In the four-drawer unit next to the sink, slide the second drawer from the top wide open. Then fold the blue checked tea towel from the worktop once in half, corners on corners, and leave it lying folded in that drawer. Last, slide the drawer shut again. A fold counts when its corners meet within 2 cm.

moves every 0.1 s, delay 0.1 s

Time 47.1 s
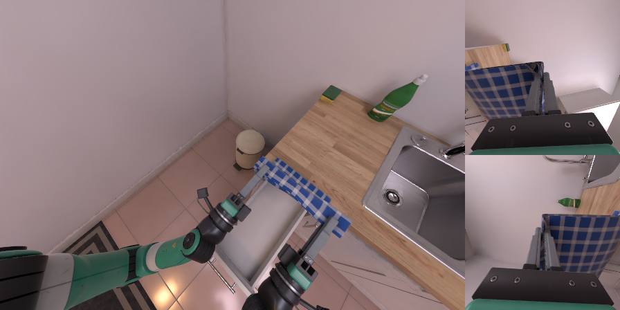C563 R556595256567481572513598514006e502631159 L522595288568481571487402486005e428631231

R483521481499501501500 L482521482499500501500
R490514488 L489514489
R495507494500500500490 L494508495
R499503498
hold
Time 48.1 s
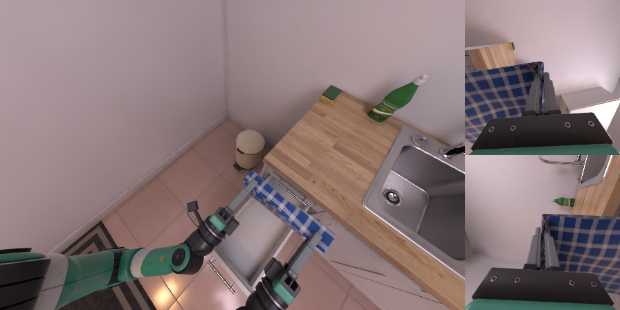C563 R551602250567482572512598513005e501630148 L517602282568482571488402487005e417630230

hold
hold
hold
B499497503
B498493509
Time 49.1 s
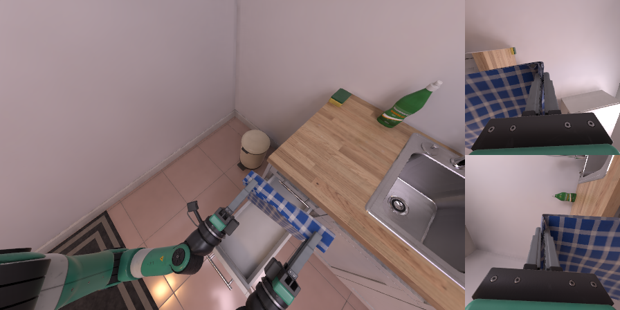C563 R551602250567482572512598513005e500630149 L517602282568482571488402487005e416630232

B493464552
B492460558
B492456563
B491453568
B491449573
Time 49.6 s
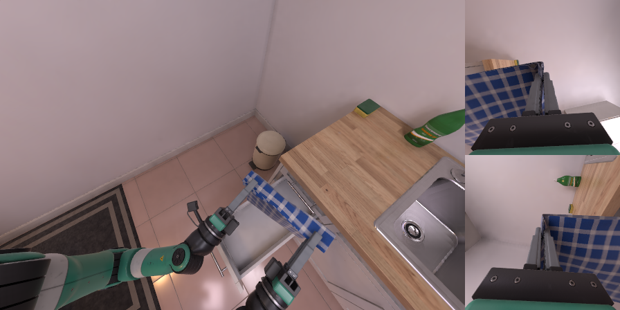C563 R550602250568482572512598513005e499630149 L517602282568483571488402487005e416630233

B490446578
B490443582
B490441585
B490439587
B490438589
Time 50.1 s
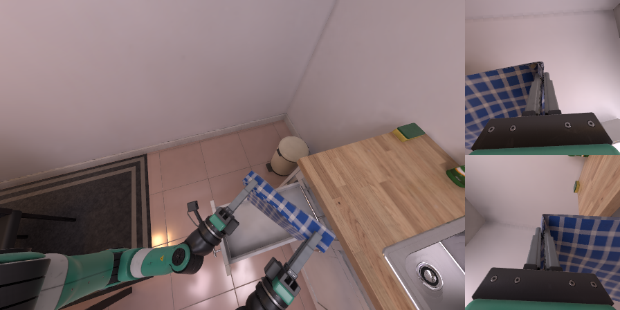C563 R551602250568482571512598513005e498630150 L517602282568483571488402487005e416630234

B490437591
B490436592
B490436592
B490436591
B490437590
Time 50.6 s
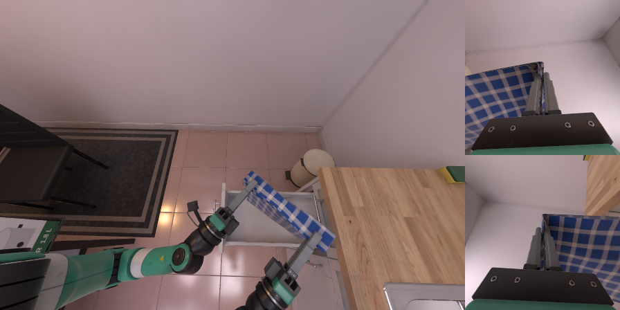C563 R551602250568482571512598513005e498630150 L517602282568483571488402487005e416630234

B490438589
B490439587
B490441585
B490444581
B490447577
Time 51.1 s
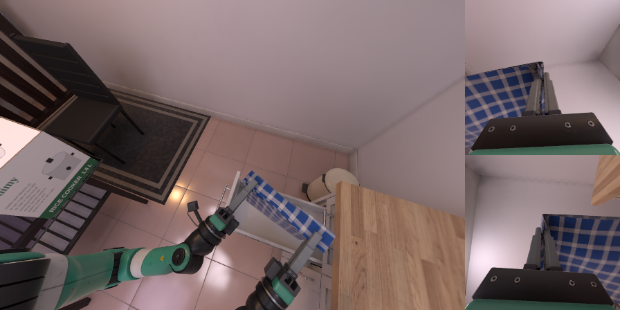C563 R551602250568482572512598513005e498630150 L517602282568483571488402487005e416630234

B491449573
B491452568
B492456563
B492461557
B493465551
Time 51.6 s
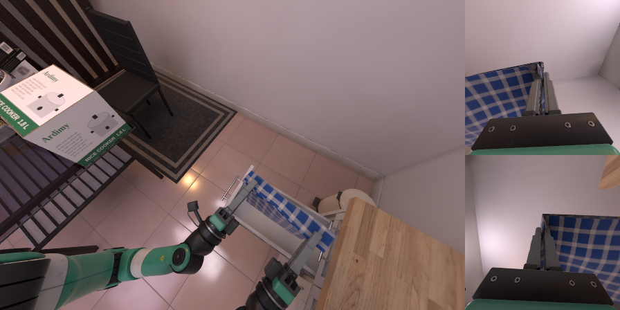C563 R551602250567482572512598513005e499630149 L517602282568482571488402487005e416630233

B494469545
B495474538
B495479531
B496484524
B497489517
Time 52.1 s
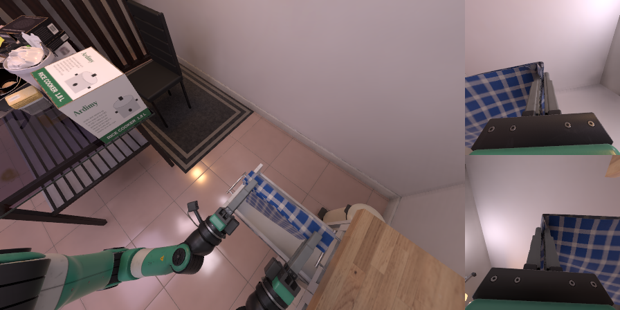C563 R551602250567482572512598513005e500630148 L517602282568482571488402487005e417630231

B499494509
hold
hold
hold
hold
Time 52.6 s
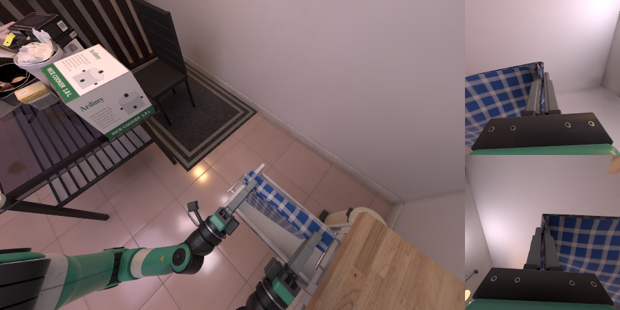C563 R551602250567482572512598513005e501630148 L517602282568482571488402487005e417630230

R500500500500500500500 L500500500
hold
hold
hold
hold
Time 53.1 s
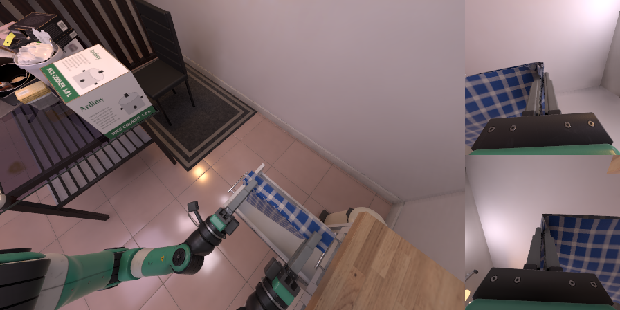C563 R550601250567482572512598513005e501630148 L517602282568482571488402487005e417630230

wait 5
R498507498499500501500 L499507500499500501500
R494516495498499502500 L498516500498500502500
R490529492496499504500 L497528499496500504500
R486537490495498505500 L496536499495500505500
R485543489494498506500 L496542499493500506500
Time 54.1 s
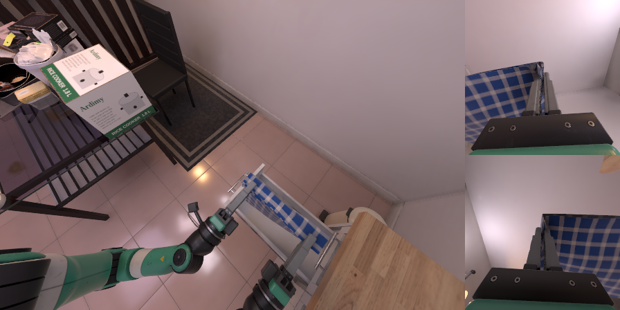C563 R548607249567486573510599510005e501629145 L516607282568486571490401490005e415630230

R484545488493498506500 L495544499493500506500
R484546487493498506500 L495545498493500506500
R484546487493497506500 L494546497494500506500
R485546487494495505500 L493546495494500506500
R487546488495494505500 L492546493495500505500
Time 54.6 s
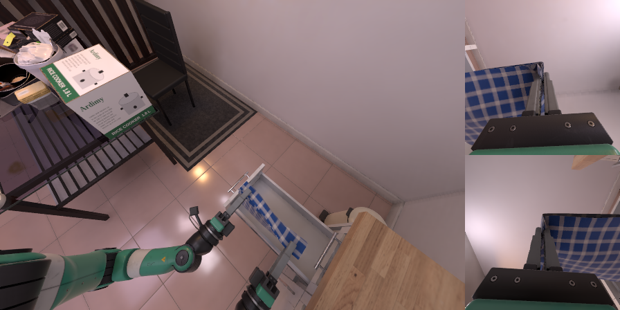C563 R542625244565498576502600502005e504627137 L514625281569498572498400498005e411629230

R492545492495494505500 L494544495495500505500
R498542497494496505500 L497542499495500506500
R509537507493500506500 L505537507493500507500
R519532516492505507500 L513533515492499508500
R526529523491508508500 L519529520491499508500
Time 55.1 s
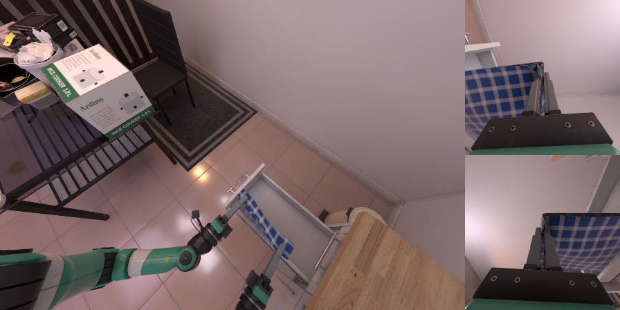C563 R541642243561508579495600494005e504625134 L513642280570508571506400506005e410628230

R530527527490509509500 L523527524491499509500
R531527528490508509500 L524526525491500509500
R531527528490506509500 L525526525491500509500
R530527529490503508500 L525526525491500509500
R530527529491501508500 L525527526491500509500
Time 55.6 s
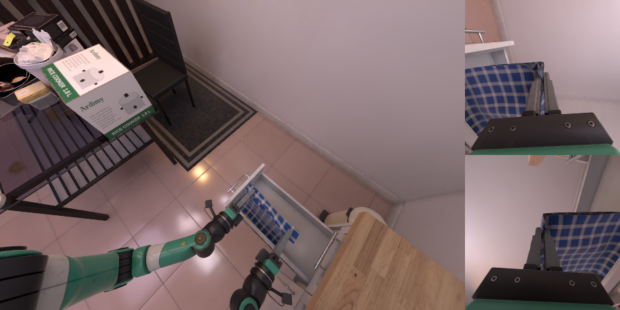C563 R552653253567524570483597483005e501630148 L522653289567524570517403518005e421631229

R529527529491500508500 L525527526491500509500
R529527529491500509500 L525527526491500508500
R529527529491500509500 L525527526491500508500
R530526529491500509500 L525527525491500508500
R530526529491500508500 L525527525491500509500
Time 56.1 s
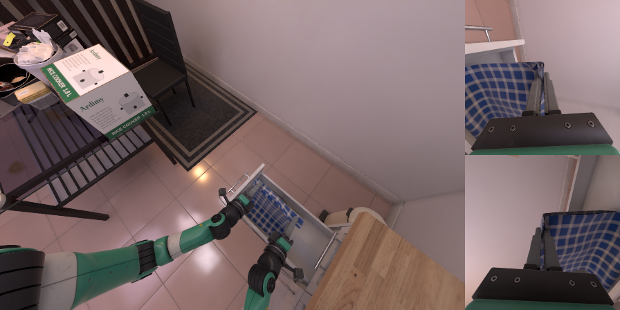C563 R563664265564540566472592471005e503631165 L532664299564540566527408529005e436631234

R530526529492500508500 L525527525491500509500
R529526529492500508500 L525527525491500509500
R528526528492500509500 L525526525491500508500
R527526526491500509500 L523526523491500508500
R522525521491500509500 L518525519491500508500
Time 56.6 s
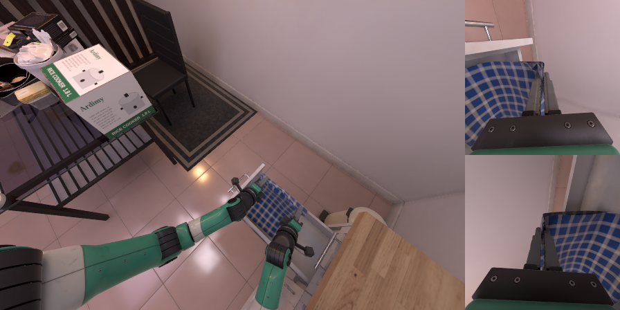C563 R574675276558554561463584461005e512628183 L542675309558554561537416539005e452627243

R510524509491500508500 L506524506491500509500
R496522495491500508500 L493523493492500509500
R482522481491500508500 L480522480492500509500
R473521472492500508500 L473522472492500508500
R470521468492500508500 L470521469492500508500
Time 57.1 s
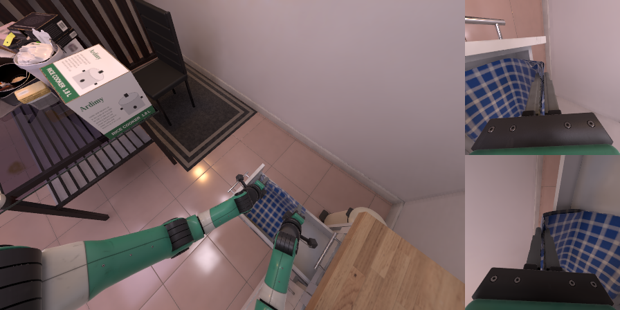C563 R575684277551567554454574452004e518624192 L542684309551567554547426548005e460623248

R470519468492500507500 L469520468492500507500
R473517472493501507500 L472517472493500507500
R478514477494500505500 L477514477494500505500
R486509485 L486509486496500504500
R493504492498500502500
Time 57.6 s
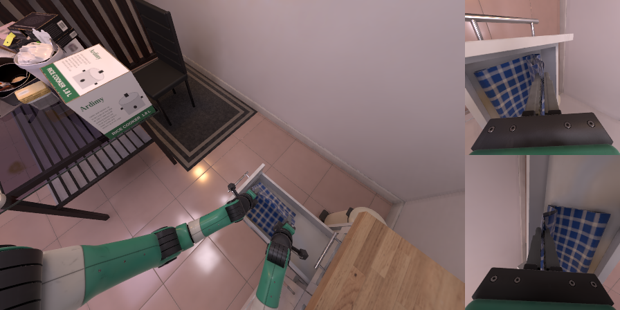C563 R565691265545576547447565445004e512628184 L531691297545576547553435555005e452627242

R498502497
L499500500
hold
hold
hold
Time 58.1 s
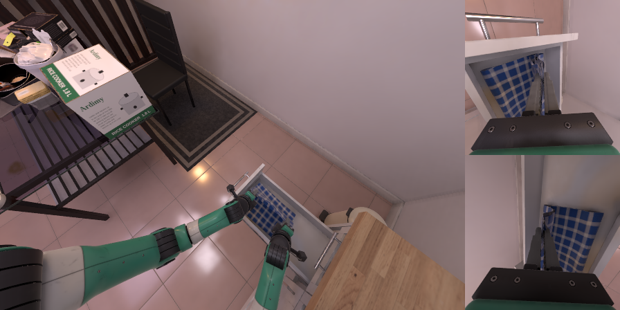C563 R563692264544577546446564445004e512628182 L530692296544577546554437556005e451628242

hold
hold
hold
hold
hold
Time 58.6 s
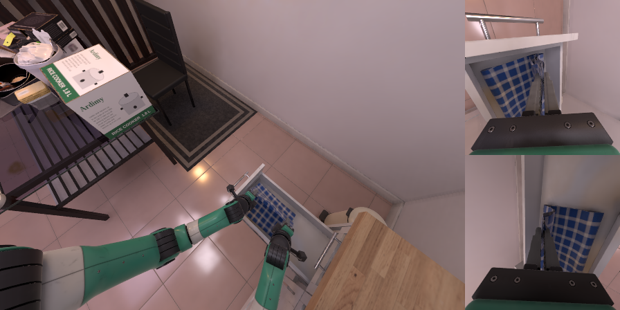C563 R563692264544577546446564445004e512628183 L530692296544577546554436556005e450628242

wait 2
R499505496499499500500 L498505496499499501500
R498510493499498501500 L496511492499498502500
R496519488498497501500 L493519487498497503500
R495524484497496502500 L491524483496496503500
R493528483496496503500 L490527482495496505500
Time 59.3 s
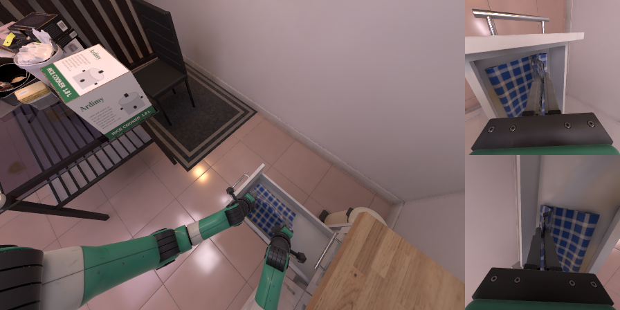C563 R563696262542578546447563443004e511628182 L529696294542578546553438558005e451628241

R491529483495497504500 L489529482493497506500
R490529484494499505500 L488529483492498508500
R490529485493499506500 L488529485491499508500
R491527488493500506500 L490526488491500508500
R492524490493500506500 L491524491492500507500
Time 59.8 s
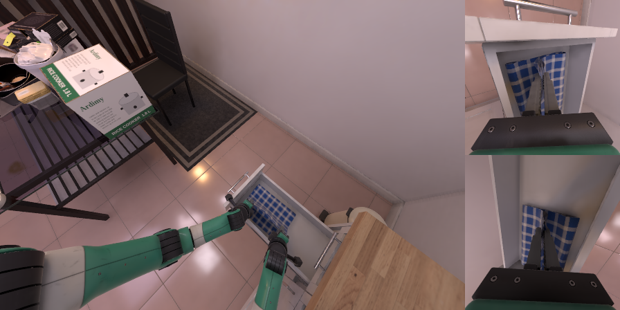C563 R559707256536583542446555437004e512629181 L525707287534586539556448565005e453627241

R494519492494500504500 L494519494493500506500
R495515494495500504500 L495515495494500505500
L497509497
R499505498 L498505498
hold
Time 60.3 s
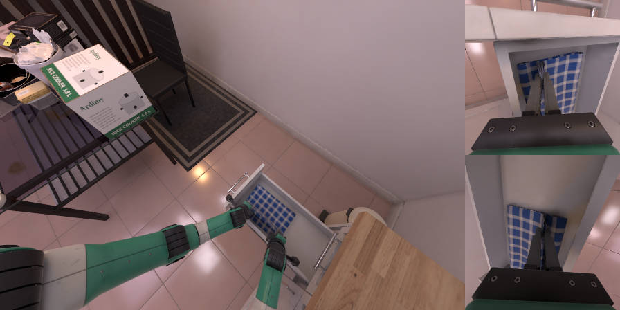C563 R557714253531588536443548434004e514627184 L522714284528591532559458568005e458625244

hold
hold
R501499500500500500515 L499500501500499500515
R501499501500500500529 L499500501500499501529
hold
hold
